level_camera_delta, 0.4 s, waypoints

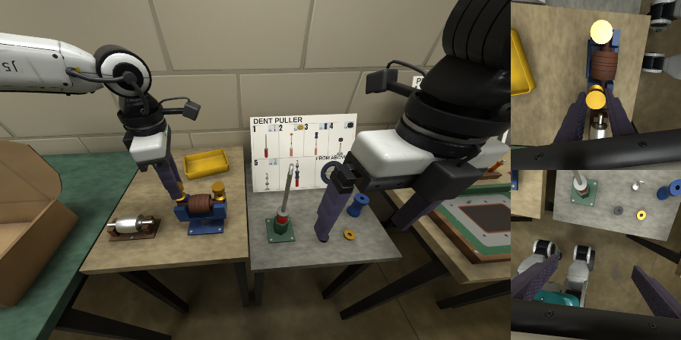R 174 261 149, 0 100 0, 99 0 12, 128. L -195 330 288, 0 100 0, 30 0 -95, 31. Base. Camera 475, 0 68 73, 100 0 0

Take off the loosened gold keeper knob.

R500500500 L472479520500561499487 B500500500
